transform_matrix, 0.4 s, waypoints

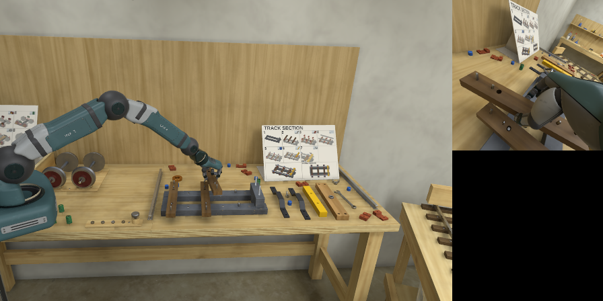R 799 51 112, 12 30 -95, 93 -37 0, 20, tips 16 22 124, 16 69 125, 7 45 63. Base. Camera 57 -1064 781, 55 75 -37, 82 -58 4
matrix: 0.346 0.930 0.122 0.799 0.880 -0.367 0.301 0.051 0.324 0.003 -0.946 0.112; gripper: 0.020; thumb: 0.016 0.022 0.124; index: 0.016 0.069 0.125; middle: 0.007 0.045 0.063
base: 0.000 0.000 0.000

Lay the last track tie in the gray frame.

matrix: 0.431 0.889 0.154 0.852 0.845 -0.457 0.278 -0.029 0.318 0.010 -0.948 0.093; gripper: 0.005; thumb: 0.018 0.039 0.120; index: 0.017 0.054 0.122
